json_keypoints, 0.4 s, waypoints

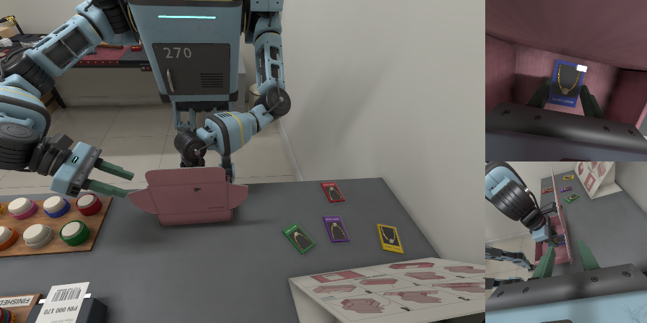R 580 -146 965, 2 81 -58, 100 -1 1, 44. L 518 2 784, 21 0 -98, -1 -100 0, 54. Base. Camera 941 86 1374, -71 9 -69, 10 99 3
{"right": {"points": [577.6, -243.4, 1035.4, 547.9, -145.7, 964.8, 611.5, -146.4, 965.7]}, "left": {"points": [492.8, 2.1, 901.3, 517.5, -35.5, 784.0, 518.3, 38.9, 783.9]}, "base": [0.0, 0.0, 0.000]}

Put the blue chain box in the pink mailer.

{"right": {"points": [577.5, -244.1, 1034.3, 547.6, -145.8, 964.5, 611.2, -146.5, 965.3]}, "left": {"points": [492.1, 2.3, 897.2, 516.9, -33.9, 779.9, 517.8, 37.5, 779.8]}, "base": [0.0, -0.2, 0.000]}
